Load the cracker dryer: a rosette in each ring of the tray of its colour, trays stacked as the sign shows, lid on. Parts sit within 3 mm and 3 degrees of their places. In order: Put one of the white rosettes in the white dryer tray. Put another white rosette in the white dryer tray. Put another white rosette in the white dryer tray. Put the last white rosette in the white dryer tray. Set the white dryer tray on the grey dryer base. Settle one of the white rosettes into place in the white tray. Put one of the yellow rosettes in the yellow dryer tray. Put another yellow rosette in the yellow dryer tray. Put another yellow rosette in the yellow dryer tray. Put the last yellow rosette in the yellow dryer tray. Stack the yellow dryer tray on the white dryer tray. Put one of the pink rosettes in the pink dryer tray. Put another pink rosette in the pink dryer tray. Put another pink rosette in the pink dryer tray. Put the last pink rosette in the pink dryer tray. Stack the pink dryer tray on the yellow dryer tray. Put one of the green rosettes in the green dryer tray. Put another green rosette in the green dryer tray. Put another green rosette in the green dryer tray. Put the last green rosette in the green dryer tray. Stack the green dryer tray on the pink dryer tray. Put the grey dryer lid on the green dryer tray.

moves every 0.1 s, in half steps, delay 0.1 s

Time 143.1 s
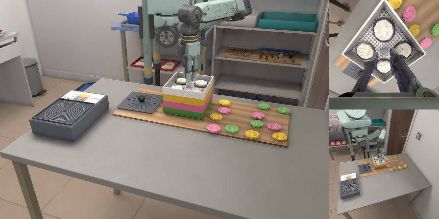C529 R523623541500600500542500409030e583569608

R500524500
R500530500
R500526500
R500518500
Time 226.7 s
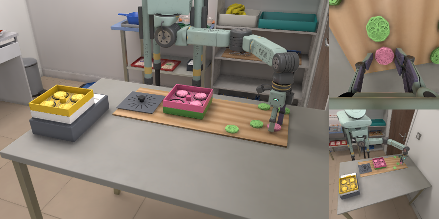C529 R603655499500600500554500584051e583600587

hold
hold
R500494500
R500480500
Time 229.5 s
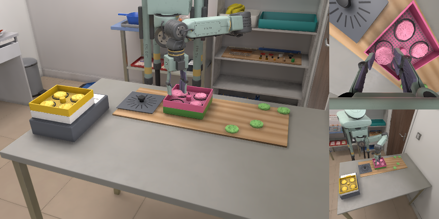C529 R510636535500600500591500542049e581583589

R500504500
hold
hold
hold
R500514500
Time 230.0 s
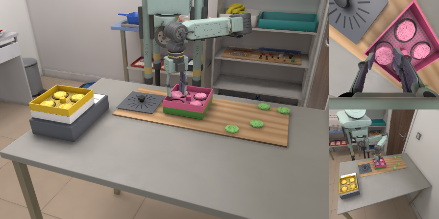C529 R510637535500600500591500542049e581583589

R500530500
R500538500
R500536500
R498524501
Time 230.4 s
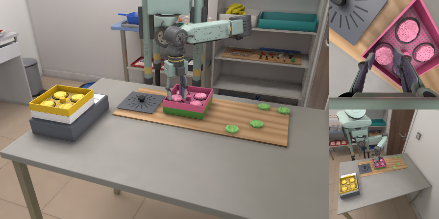C529 R510643535500600501591500542049e582587589

R501512502500500500507
hold
hold
hold
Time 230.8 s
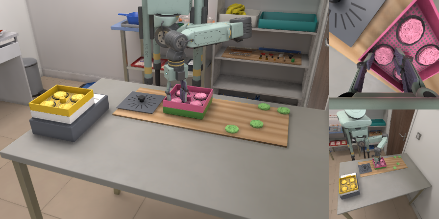C529 R510646535500600501591500542056e582588589

R499498498
R500488500
R500474500
R501452502
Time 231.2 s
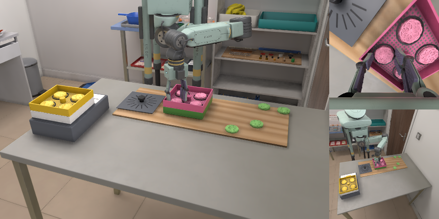C529 R510643535500600500591500542056e582586589

R508436503500500500474
R532446515
R555470524
R559502526
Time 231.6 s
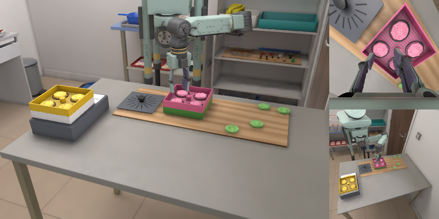C529 R516632538500600500591500542041e584583596

R550524521
R530528514
R514522507
R504512502
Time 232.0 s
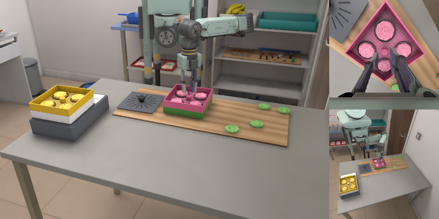C529 R523637541500600500591500542030e587587604

R500506500
Re498490501
hold
hold
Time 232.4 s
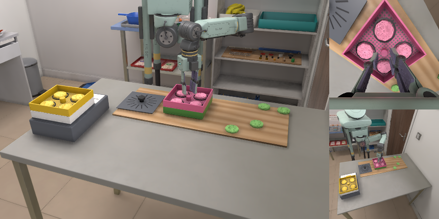C529 R523638541500600500591500542030e587586604

hold
R500508500
R500516500
R500524500
R500528500
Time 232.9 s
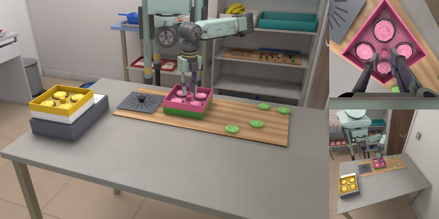C529 R523640541500600501591500542030e588587604

R500524500
R500518500
R500510500
hold
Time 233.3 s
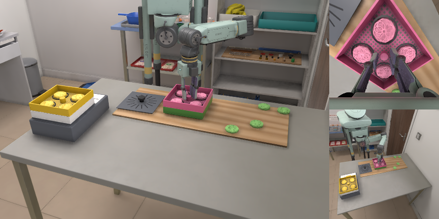C529 R523645541500600501591500542030e588589604

R500502500
R500500500499500498486
R500500500
hold
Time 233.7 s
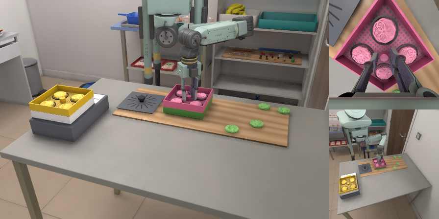C529 R523645541501600500591500542027e588589604

hold
hold
hold
hold
R500494500
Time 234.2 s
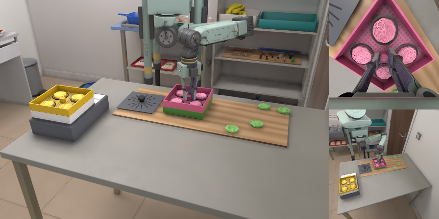C529 R523645541501600500591499542020e588589604

R497488500
R486476496
R472466492
R447458485
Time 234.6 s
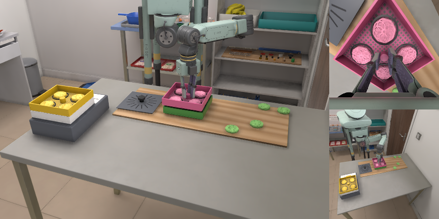C529 R521642541501600500591500542020e587588603

R425454480
R408452476
R404454475
R398454474
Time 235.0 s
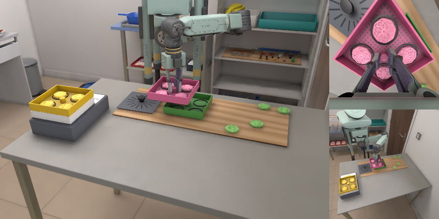C529 R502631536501600500591499542020e577578584

R397454473500500503500
R397454473500498503500
R400456473
R397460473
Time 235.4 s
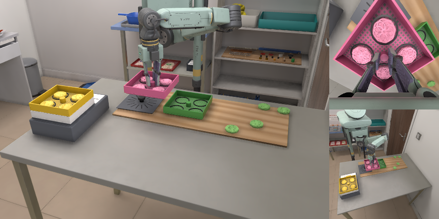C529 R483622531500600501590499543020e566572571

R397464473
R391468472e406498431
R391476472e404508435
R391484472498498501500
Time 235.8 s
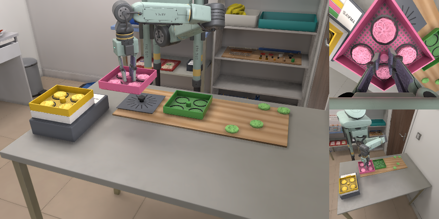C529 R460615525500600501590499543020e546568557

R389488469
R389494469
R389498469
R389500469
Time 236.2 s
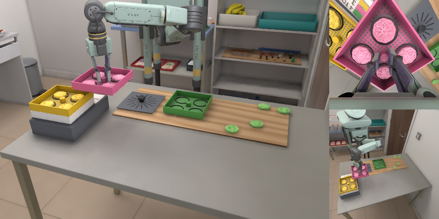C529 R437613519500600501590499544020e524567547

R390500471498498501500
R393502471
R396504471
R411508474
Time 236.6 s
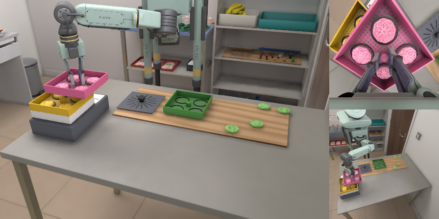C529 R410613512500600501589499545020e492570544

R433510481
R463512487
R483514493
R498510494
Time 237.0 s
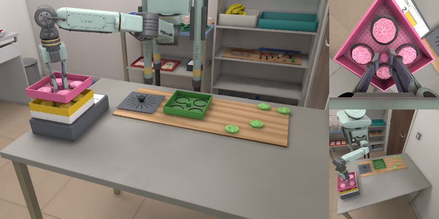C529 R400616509500600501589500545020e482572545

R500504497
R502502499
hold
R502500499500498500500
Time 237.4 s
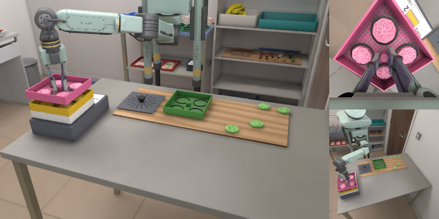C529 R400617509500600500589500545020e482573544

R500498500
hold
hold
R500502503503500500500
R500508503506500500500
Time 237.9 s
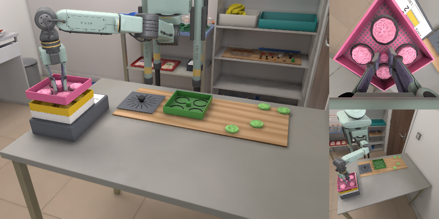C529 R400617509500600500589500545020e482573544

R498510501507500502500
R500510500
R500506500
R502506499
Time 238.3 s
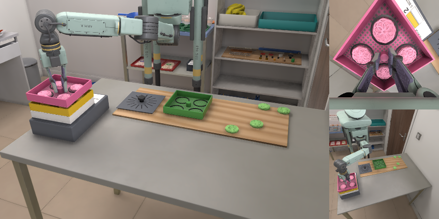C529 R400619509499600504589499545020e482575544

R502504496
R505502493
R505502496497500500500
R502504499496500498500
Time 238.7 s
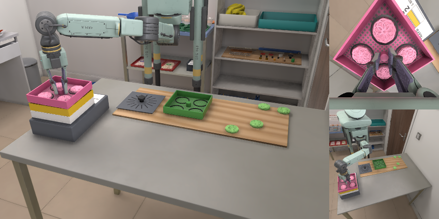C529 R401620508499600504589499545020e482575544

R498504501495500497500
R497504503495500497500
R498504504
R498504504
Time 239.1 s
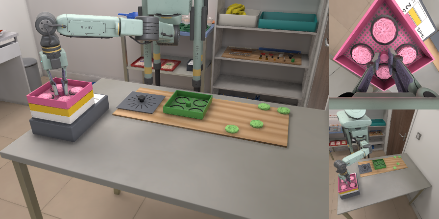C529 R400621509501600501589499545020e482575544

hold
hold
R500502500500500500510
hold
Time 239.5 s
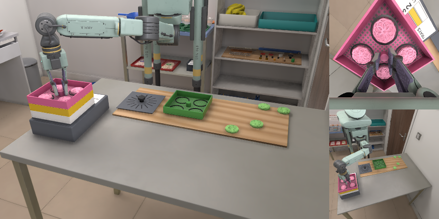C529 R400622509501600500589499545020e482575544

hold
hold
R500496500
R500486500
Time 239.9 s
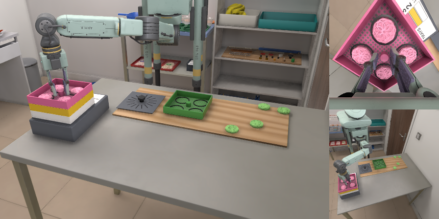C529 R400622509501600500589499545031e482575544

R500470500
R503448500
R513430500498500501530
R540428497
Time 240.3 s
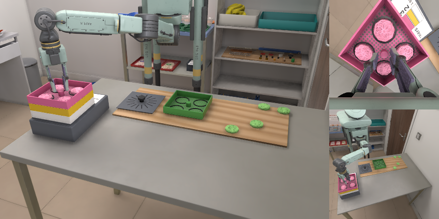C529 R401614509500600500589500545031e482570545

R571444494500500500500
R593472491
R606502491
R606520491
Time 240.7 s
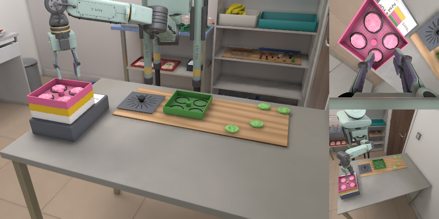C529 R416604508500600499589501545059e499566545

R607530492
R603532493
R606532491
R607530489e592510518
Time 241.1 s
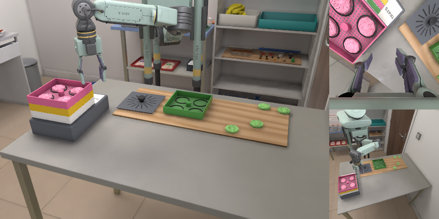C529 R436609506500600499589501545061e516568545

R604530492e586510523
R604532492
R606532491502500499470
R604530492
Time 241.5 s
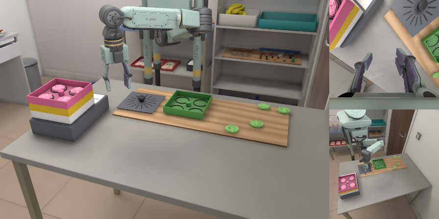C529 R462617504500600499589500545061e540572552

R604530492
R606530491
R606530491
R607532492
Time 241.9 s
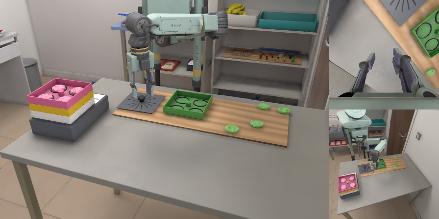C529 R484623502500600500589500545038e555577559

R607532492
R604532492
R603530490
R604530492
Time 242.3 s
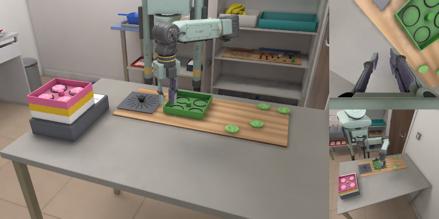C529 R506630500500600500589500545031e567582568

R606530491
R604532492
R604530492
R604530492
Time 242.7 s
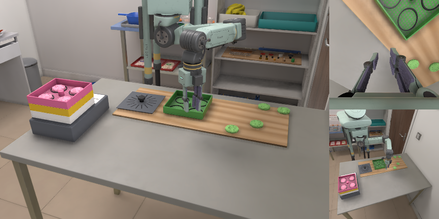C529 R526636499500600500589500545031e573586575

R604530492
R604532492
R598534491
R581534493
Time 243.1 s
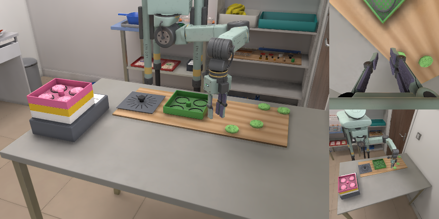C529 R551643497500600500589500545031e580591583

R561530494500500500530
R536526498
R513522500
R500512500
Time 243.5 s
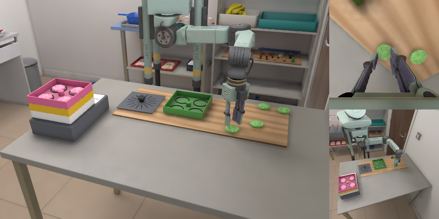C529 R562649496499600500589501545035e581594584

R499504498
hold
hold
hold
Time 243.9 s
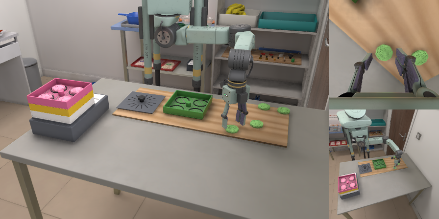C529 R562651496500600500589500545061e581595584

R500508500
R500516500
R500520500
R500518500
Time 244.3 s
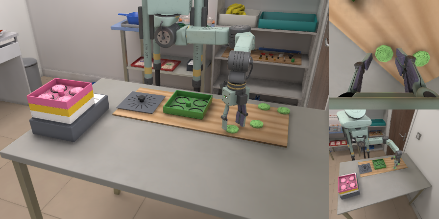C529 R562653496500600500589500545061e581596584

R498512501
R498506501
R500502500
hold
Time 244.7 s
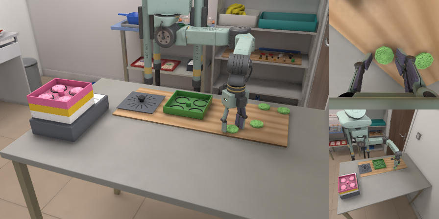C529 R562655496500600500589500545061e581597584

R500500500500500500487
hold
hold
hold
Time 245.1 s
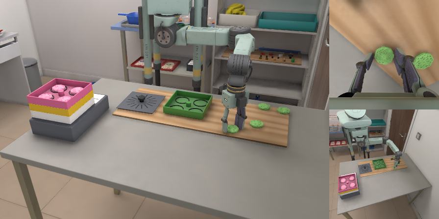C529 R562655496500600500589500545050e581597584

hold
hold
R500494500
R500482500
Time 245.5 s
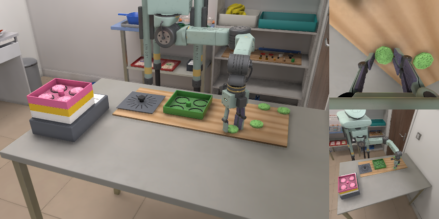C529 R562655496500600500589500545049e581597584

R488470508
R467464523
R446462539500502500500
R434466552
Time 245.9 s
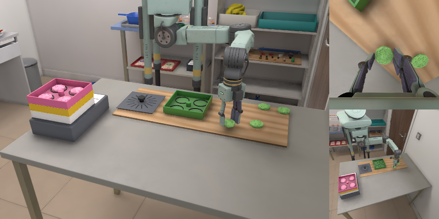C529 R556648500500600500589500545049e582593587

R427470556500502500500
R425474557
R424478558
R424482558501502502500
